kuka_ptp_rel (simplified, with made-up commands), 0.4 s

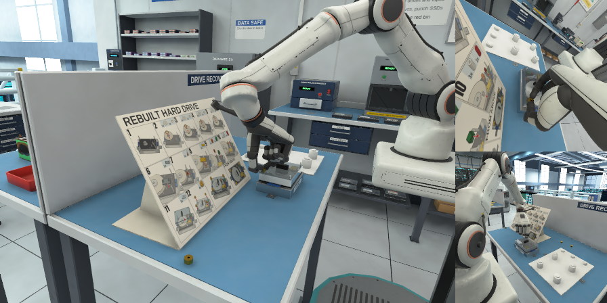R joints -45 45 80 -51 111 125, 482 311 55, 0 -3 -100, -38 -92 3, 1, tips 24 51 154, 26 82 156, 9 64 89, -15 61 80, -31 60 72. Torso joints 590. Base. Camera 218 1053 369, 45 -84 -31, -88 -48 4

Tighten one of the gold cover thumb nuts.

PTP_REL {A1 9.65, A2 3.67, A3 -6.50, A4 20.02, A5 5.19, A6 27.05}
GRIP(0.5)
